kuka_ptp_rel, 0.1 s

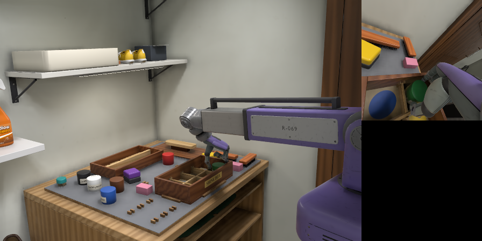R joints 1 84 176 -32 -103 119, 655 -118 65, 0 0 -100, -54 -84 0, 32, tips 15 11 122, 15 83 123, 7 33 70, -8 28 64, -17 31 56. Torso joints 694. Base. Camera -205 810 535, 74 -63 -22, -66 -75 -3

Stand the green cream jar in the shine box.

PTP_REL {A1 -0.04, A2 0.34, A3 0.0, A4 -0.03, A5 -0.31, A6 -0.15}
GRIP(32.6)
